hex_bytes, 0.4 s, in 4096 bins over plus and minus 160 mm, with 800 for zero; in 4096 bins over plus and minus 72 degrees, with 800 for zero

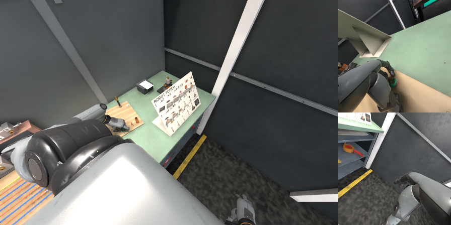R 307 710 -19, 0 100 1, 64 -1 77, 96, tips 17 -13 122, 29 106 123, 6 107 125, -18 107 121. L -347 736 412, -1 100 0, -98 -1 -17, 28, tips 17 -16 107, 27 -76 108, 6 -44 75, -13 -41 67. Base. Head 40 52. Camera 1545, 0 78 62, 100 0 0

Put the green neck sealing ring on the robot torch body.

8008008008008008000008008008008008008008008008008008008008017FB7E2800800800BE67FF7D47FF801827801800800800800800800800800800800800
